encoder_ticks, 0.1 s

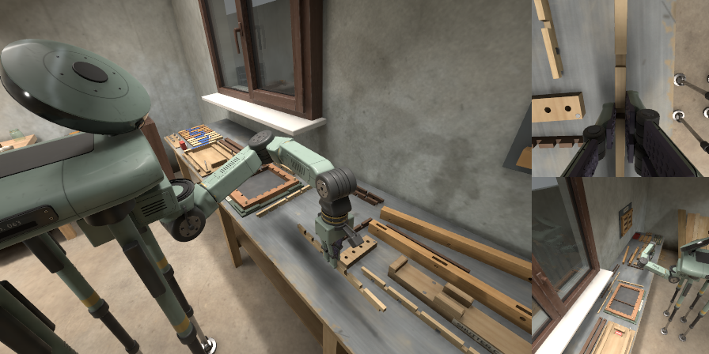R joints -10 107 80 109 71 94 -6, 535 -332 114, 1 0 -100, -100 8 -1, 9. Torso joints 564. Base. Camera 187 -646 672, 41 75 -52, 83 -54 -12
1930,3270,2954,3288,2851,3112,1975,9,564,0,0,2048

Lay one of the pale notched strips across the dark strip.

1816,3252,2921,3359,2846,3128,2007,0,564,0,0,2048
